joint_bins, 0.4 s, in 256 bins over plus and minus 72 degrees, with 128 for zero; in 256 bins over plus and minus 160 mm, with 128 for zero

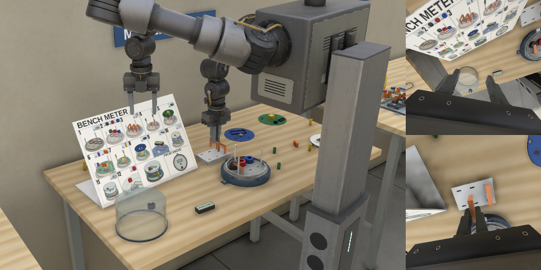R joints 79 -2 -117 91 -63 -12 12, 426 -12 92, 1 1 -100, -17 -99 -1, 11. L joints 120 48 -128 125 -67 8 -63, 431 340 318, 0 1 -100, -71 -71 0, 60. Torso joints 925. Base. Camera -636 1223 893, 61 -67 -43, -73 -68 1

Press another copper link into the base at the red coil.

129 116 135 144 116 123 158 0 128 128 128 128 128 128 128 139 128 128 128 128
